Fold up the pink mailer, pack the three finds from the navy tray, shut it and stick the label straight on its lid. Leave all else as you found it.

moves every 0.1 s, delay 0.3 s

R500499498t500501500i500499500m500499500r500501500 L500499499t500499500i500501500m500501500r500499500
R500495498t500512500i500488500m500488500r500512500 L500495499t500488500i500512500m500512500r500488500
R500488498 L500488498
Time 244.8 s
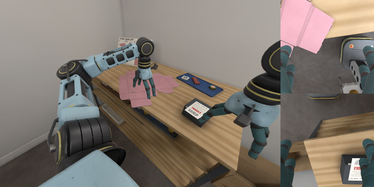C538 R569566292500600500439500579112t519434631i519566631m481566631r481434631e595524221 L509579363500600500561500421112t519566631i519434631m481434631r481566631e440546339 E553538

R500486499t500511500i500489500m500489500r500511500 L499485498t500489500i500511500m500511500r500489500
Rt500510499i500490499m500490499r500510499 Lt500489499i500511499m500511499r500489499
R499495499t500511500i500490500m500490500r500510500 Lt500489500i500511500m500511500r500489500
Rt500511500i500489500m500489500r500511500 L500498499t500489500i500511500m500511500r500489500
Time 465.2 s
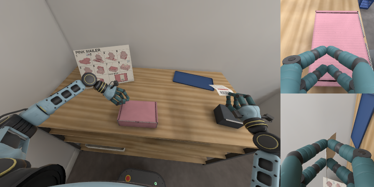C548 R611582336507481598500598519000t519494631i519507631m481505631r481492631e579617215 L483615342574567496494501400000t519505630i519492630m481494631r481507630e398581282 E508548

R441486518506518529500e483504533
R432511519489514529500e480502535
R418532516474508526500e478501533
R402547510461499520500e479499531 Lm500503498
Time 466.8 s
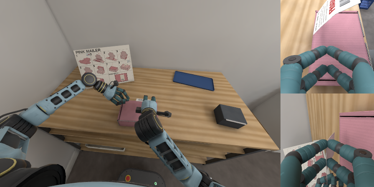C548 R514603326506557582494582443000t519494630i519507630m481505631r481492631e559618245 L483615342574567496494501400000t519506630i519493631m481493630r481507630e398581282 E508548

hold
Rt500502499
hold
hold
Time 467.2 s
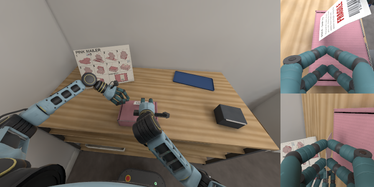C548 R513604325505559580496581441000t519494630i519507630m481505631r481492631e559618245 L483615342575567496494501400000t519506630i519493631m481493630r481507630e398581282 E508548

R502499499
Rr500504498
hold
Rt500502500
hold
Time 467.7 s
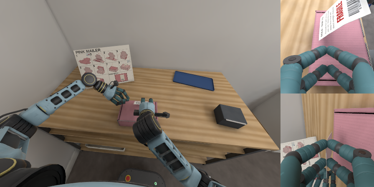C548 R513604325505559580496581441000t519494630i519507630m481505630r481492630e559618245 L483615342574567496494501400000t519506630i519493631m481493630r481507630e398581282 E508548

hold
Rt500502499
R501503499
R500514498e499503487
R500525496e500505477
R500531492501500500500e505506472
R500531489502500500500e511505475
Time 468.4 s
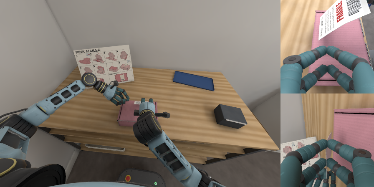C548 R513606325505559580496581441000t519494630i519507630m481505630r481492630e559618244 L483615342574567496494501400000t519506630i519493631m481493630r481507630e398581282 E508548

R500528488
R500525489502500500500m500497498
R500523490
R500520491
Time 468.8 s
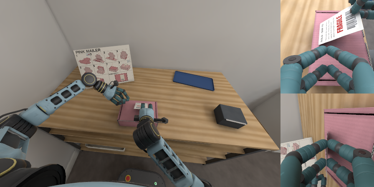C548 R513615323506558581496581442000t519494630i519507630m481505630r481492630e562620236 L483615342574567496494501400000t519506630i519493631m481493630r481507630e398581282 E508548

R500513494
Rm500496499
hold
hold
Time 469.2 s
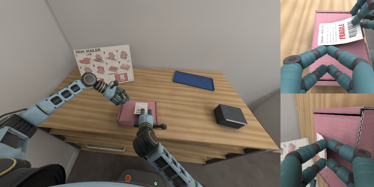C548 R513621321506557582496582443000t519494630i519507630m481505630r481492630e564620231 L483615342575567496494501400000t519506630i519493631m481493630r481507630e398581282 E508548

Li500503499
hold
L511499498i500503498
L524499498500500501500
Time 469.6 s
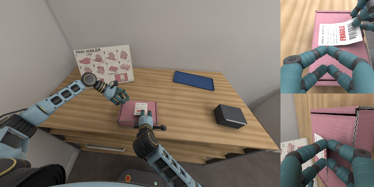C548 R513622320506557582496582443000t519494630i519507630m481505631r481492630e565620231 L483615342574567496494501400000t519506630i519493631m481493630r481507630e398581282 E508548

L536500498499500501500
L542500499
L543501499i500503499
L542502499500500500500
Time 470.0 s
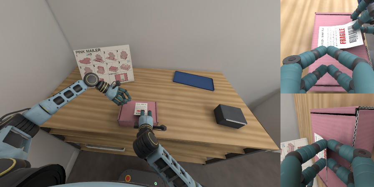C548 R513622320506557582496582443000t519494630i519507630m481505631r481492630e565620231 L489615342574567496494501400000t519506630i519492630m481493630r481507630e401583284 E508548

L537507498
L530511497500500500500
L522515497
L516517498
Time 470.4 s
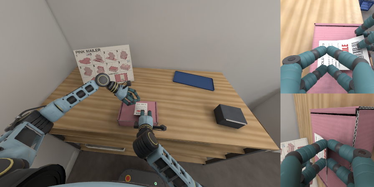C548 R513622320506557582496582443000t519494630i519507630m481505631r481492630e564620231 L502616342574567495493500400000t519506630i519492630m481493630r481507630e409586289 E508548

L510516498
L506515498
L502510499
hold
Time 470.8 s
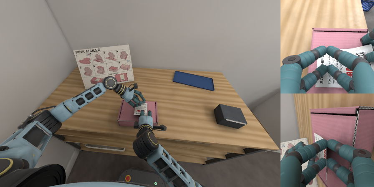C548 R512622320506557582496582443000t519494630i519507630m481505631r481492630e564620231 L508621341574567495493499400000t519506630i519492630m481493630r481507630e413589291 E508548

L500506499
Rr500504499
Li500504499
hold
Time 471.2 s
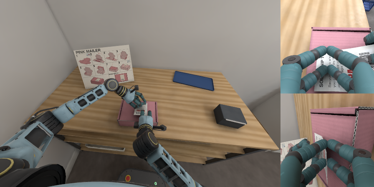C548 R513622321506557582496582443000t519494630i519507630m481505631r481492630e564620232 L508622342574567495493500400000t519506630i519492630m481494629r481507630e413590291 E508548

hold
Re504499503 Lr500497499
Re509499510
Re515498518
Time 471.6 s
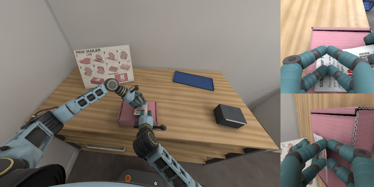C548 R513622321506557582496582443000t519494630i519507630m481505631r481492631e564620232 L508622342574567495493500400000t519506630i519493631m481494629r481507630e413590291 E508548

Rt500501499i500498498m500497498r500503498e514498519
R501498500t500495500i500503500m500503499r500498499
R501497501t500488501i500511501m500511500r500492500e500500503 Lm500502499
R501495502t500485501i500515501m500514501r500489501 Lm500502500r500497499
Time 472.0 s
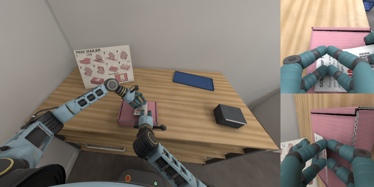C548 R512622321506557582496582443000t519494630i519507630m481505631r481492631e568620236 L508622342574567495494500400000t519506630i519493631m481494629r481507630e413590291 E508548

R501495502i500512501m500513501
R500494501t500495500i500506500m500509500
R500494500m500506499
R500494498t500501500
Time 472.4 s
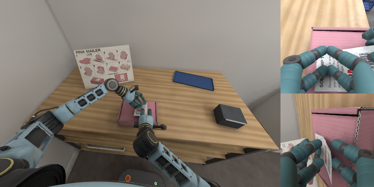C548 R513621321506557582496582443023t519480631i519519631m481517632r481483631e568620237 L509622342574567495493500400000t519506630i519493631m481494629r481507630e413590291 E508548

R500494495i500499500 Lm500501500r500497499
R500494492m500500499
R500494490t500501500m500499499 Lr500497499
R499494488m500498499 Lr500497499
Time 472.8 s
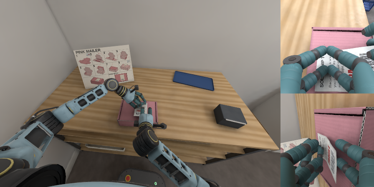C548 R513619322506557582496582443025t519479631i519521631m481523631r481481631e567620237 L508622342574567495493500400000t519506630i519493631m481495629r481507630e413590291 E508548

R499493487t500501500i500499500m500497499
R500494487m500496498 L500506500
R500494487m500495498
R500496490m500497500
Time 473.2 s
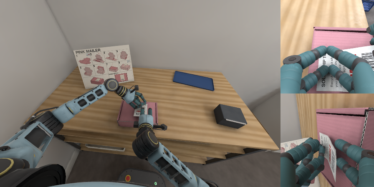C548 R512618319506557582496582443023t519480631i519520631m481523632r481481631e567620237 L509622341574567494493499400000t519506630i519493631m481496629r481511630e413590291 E508548

R499496490m500499501 Lm500501500r500494499
R499496489
R500495487e503500497 Li500503498
R500495486e505499500
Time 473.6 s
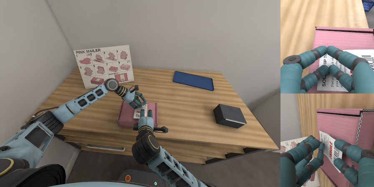C548 R512616316505557582496582443022t519481631i519519631m481519631r481481631e567620235 L509622342574567495493499400000t519506630i519493631m481495629r481510630e413590291 E508548

R500496486e506499501 Lr500494498
Re504500501 Lm500502500
Lr500493499
hold
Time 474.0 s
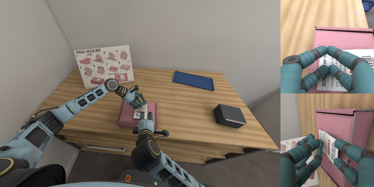C548 R512614311505557582496582443022t519481631i519519631m481519631r481481631e568620235 L508622342574567495493499400000t519506630i519492630m481495629r481510630e413590291 E508548

Lm500502500
Lm500503499r500493498
Lm500503499r500493498
hold
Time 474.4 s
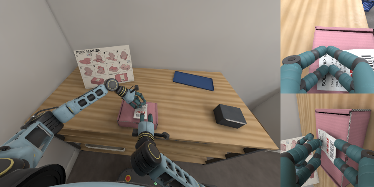C548 R512614310505557582496582443022t519481631i519519631m481519631r481481631e568620235 L508622342574567495493499400000t519506630i519492630m481495630r481509631e413590291 E508548

R500501501 Lm500503499r500492498
R499501502
hold
R500501502 Lm500503499
R501501502
Lm500504499
hold
